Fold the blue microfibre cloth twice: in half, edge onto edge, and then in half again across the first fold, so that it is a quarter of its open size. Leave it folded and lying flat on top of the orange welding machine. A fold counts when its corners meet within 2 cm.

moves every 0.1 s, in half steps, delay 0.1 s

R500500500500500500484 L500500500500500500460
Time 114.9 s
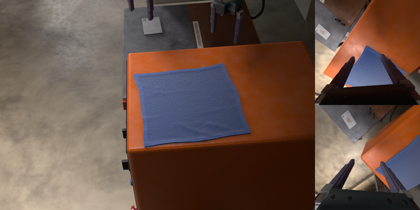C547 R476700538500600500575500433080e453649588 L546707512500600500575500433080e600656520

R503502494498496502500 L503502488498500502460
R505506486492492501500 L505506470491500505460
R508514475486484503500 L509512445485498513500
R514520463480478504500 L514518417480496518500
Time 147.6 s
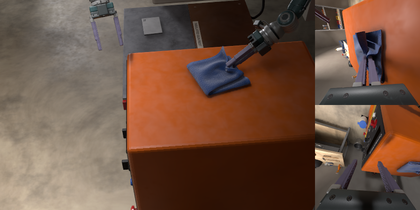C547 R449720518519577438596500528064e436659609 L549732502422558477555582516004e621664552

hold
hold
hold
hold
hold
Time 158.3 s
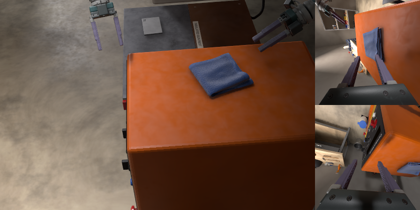C547 R449720518519577438596500528064e436658609 L571712505417550476548587514045e622671574

hold
hold
hold
hold
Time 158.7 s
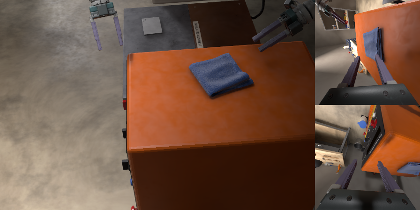C547 R449720518519577438596500528064e436658609 L571712505417550476548587514045e622671574

done
